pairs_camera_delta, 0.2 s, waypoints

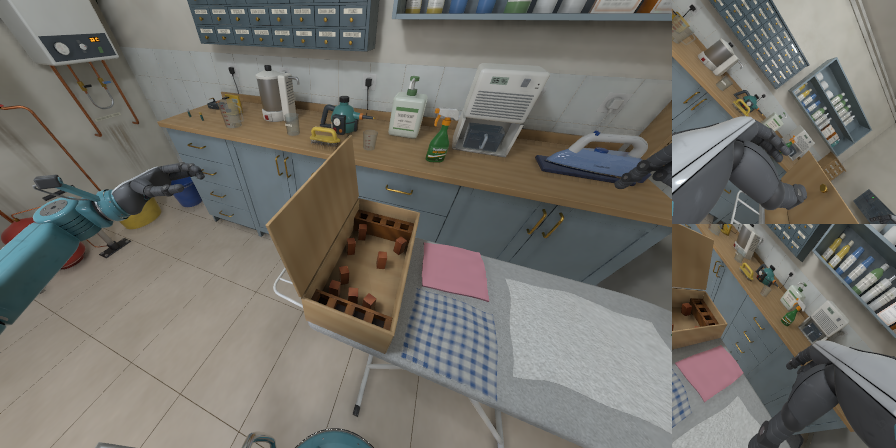R 443 -26 306, 0 73 68, 10 -68 73, 72, tips 15 -12 123, 15 105 124, 6 44 75. L -309 -92 464, 98 -1 -18, -13 68 -72, 47, tips 15 -16 124, 21 -78 126, 4 -78 125. Base. Head 6 43. Camera 1397, 0 -73 -68

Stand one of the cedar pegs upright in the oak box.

R: position x=+0 y=+2 z=+1 rotation rx=+0.0 ry=+0.0 rz=+0.4 thumb thumb_x=+0 thumb_y=+0 thumb_z=+0 index index_x=+0 index_y=+0 index_z=+1 middle middle_x=+0 middle_y=+0 middle_z=+0 | L: position x=+0 y=+0 z=+0 grip=-1 thumb thumb_x=+0 thumb_y=+0 thumb_z=+0 index index_x=+0 index_y=-1 index_z=+0 middle middle_x=+0 middle_y=+0 middle_z=+0 | base forward=+0 left=+0 turn_left=+0.0
